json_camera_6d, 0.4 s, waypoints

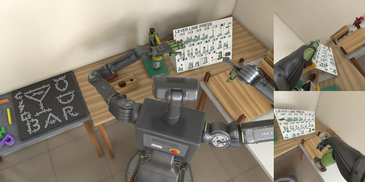R 465 -67 1171, -17 41 90, 61 -67 42, 30, tips 15 24 124, 24 70 125, 7 69 125, -10 41 66, -22 39 60. L 205 -203 1421, 47 29 83, -78 57 25, 30, tips 55 -104 75, 27 -143 97, 4 -153 102, -18 -145 98, -40 -123 85. Base. Camera 1309, -3 -56 -83
{"right": {"position": [0.465, -0.067, 1.171], "rotation": [-0.776, -0.618, 0.129, 0.607, -0.674, 0.422], "gripper": 0.030, "thumb": [0.015, 0.024, 0.124], "index": [0.024, 0.070, 0.125], "middle": [0.007, 0.069, 0.125], "ring": [-0.010, 0.041, 0.066], "little": [-0.022, 0.039, 0.060]}, "left": {"position": [0.205, -0.203, 1.421], "rotation": [0.407, 0.765, -0.499, -0.781, 0.575, 0.245], "gripper": 0.030, "thumb": [0.055, -0.104, 0.075], "index": [0.027, -0.143, 0.097], "middle": [0.004, -0.153, 0.102], "ring": [-0.018, -0.145, 0.098], "little": [-0.040, -0.123, 0.085]}, "base": [0.000, 0.000, 0.000]}

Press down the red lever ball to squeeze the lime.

{"right": {"position": [0.465, -0.069, 1.174], "rotation": [-0.776, -0.617, 0.131, 0.607, -0.672, 0.424], "gripper": 0.030, "thumb": [0.015, 0.024, 0.124], "index": [0.024, 0.070, 0.125], "middle": [0.006, 0.069, 0.125], "ring": [-0.010, 0.041, 0.066], "little": [-0.021, 0.039, 0.060]}, "left": {"position": [0.202, -0.209, 1.416], "rotation": [0.406, 0.753, -0.517, -0.774, 0.584, 0.244], "gripper": 0.030, "thumb": [0.056, -0.104, 0.075], "index": [0.027, -0.143, 0.097], "middle": [0.004, -0.153, 0.102], "ring": [-0.018, -0.144, 0.098], "little": [-0.039, -0.122, 0.085]}, "base": [0.000, 0.000, 0.000]}
